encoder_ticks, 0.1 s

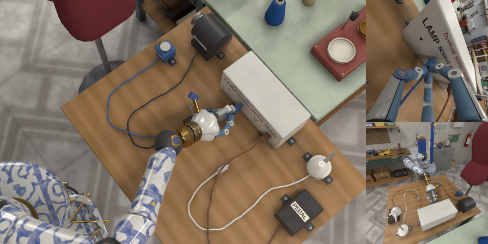R joints 49 77 78 99 -136 37 133, 753 28 57, 84 18 -51, 42 -82 40, 6, tips 0 -8 145, 12 7 146, -8 8 146. Torso joints 451. Base. Camera 423 -347 1397, 14 29 -95, 90 -43 0
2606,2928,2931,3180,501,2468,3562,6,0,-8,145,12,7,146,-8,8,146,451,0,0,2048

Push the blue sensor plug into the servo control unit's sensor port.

2596,2929,2929,3165,505,2464,3557,0,0,-5,144,11,7,147,-1,1,142,451,0,0,2048
